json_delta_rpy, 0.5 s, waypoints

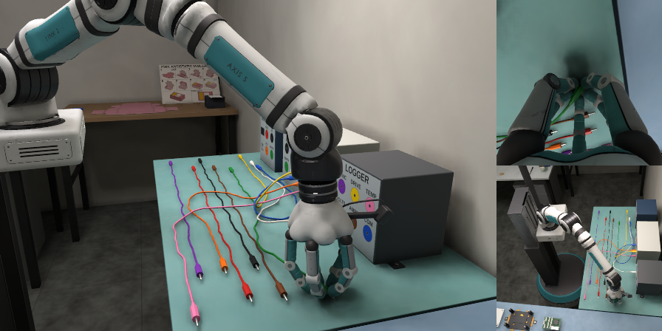R 526 -518 17, 5 -9 -99, -99 -16 -4, 20, tips 0 -17 146, 18 -6 146, 10 14 145, -11 16 147, -19 -7 147. Base. Camera 217 -1003 393, 33 90 -29, 94 -35 -1

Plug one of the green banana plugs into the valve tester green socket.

{"arm": {"position": {"x": -0.2, "y": -0.5, "z": 4.3}, "rotation": {"roll": 0.1, "pitch": 0.1, "yaw": 0.0}, "thumb": {"thumb_x": 0.0, "thumb_y": -0.4, "thumb_z": -0.2}, "index": {"index_x": -1.3, "index_y": 0.3, "index_z": -0.8}, "middle": {"middle_x": -0.2, "middle_y": 0.2, "middle_z": -0.3}, "ring": {"ring_x": 0.9, "ring_y": -2.5, "ring_z": -1.3}, "little": {"little_x": 3.0, "little_y": 1.6, "little_z": -1.3}}}
